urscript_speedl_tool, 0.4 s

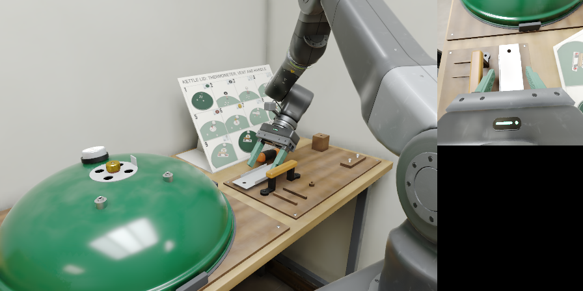R 112 375 804, -51 73 -46, -67 1 74, 68. Camera 410, -1 36 93, 100 2 0

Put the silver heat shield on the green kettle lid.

speedl(in_tool([-0.017, 0.001, 0.021, -0.01, 0.00, -0.01]), a=5)
rq_move(97)
